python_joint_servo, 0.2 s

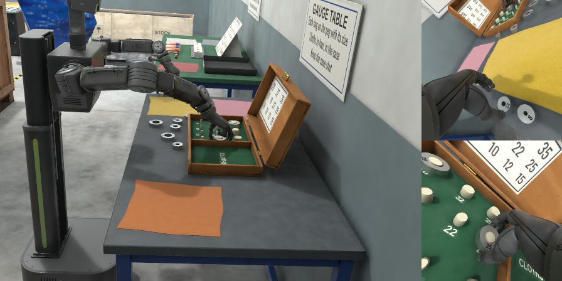R joints 108 31 -125 89 -113 49 -103, 634 -155 25, 0 0 -100, 100 -9 0, 53, tips 13 6 104, 20 72 105, 5 72 105, -8 34 54, -19 34 48. L joints 106 100 -104 103 109 -61 -37, 417 464 66, 0 0 -100, -82 57 0, 50, tips 13 -8 105, 20 -71 105, 5 -70 105, -8 -34 56, -18 -33 50. Torso joints 648. Base. Camera 471 -1783 703, 7 92 -39, 100 -5 7
right.servo_j([1.878, 0.535, -2.185, 1.546, -1.972, 0.859, -1.797])
right.gripper.move(0.053)
right.move_thumb(0.013, 0.006, 0.104)
right.move_index(0.020, 0.072, 0.105)
right.move_middle(0.005, 0.072, 0.105)
right.move_ring(-0.008, 0.034, 0.054)
right.move_little(-0.019, 0.034, 0.048)
left.servo_j([1.850, 1.739, -1.822, 1.794, 1.899, -1.061, -0.639])
left.gripper.move(0.050)
left.move_thumb(0.013, -0.008, 0.105)
left.move_index(0.020, -0.071, 0.105)
left.move_middle(0.005, -0.070, 0.105)
left.move_ring(-0.008, -0.034, 0.056)
left.move_little(-0.018, -0.033, 0.050)
torso.move(0.648)
base.move(0.000, 0.000, 0.000)

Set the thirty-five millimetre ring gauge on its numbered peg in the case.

right.servo_j([1.881, 0.537, -2.184, 1.548, -1.968, 0.861, -1.800])
right.move_index(0.020, 0.071, 0.105)
right.move_ring(-0.008, 0.034, 0.056)
right.move_little(-0.018, 0.034, 0.049)
left.move_middle(0.005, -0.071, 0.105)
left.move_little(-0.018, -0.033, 0.049)
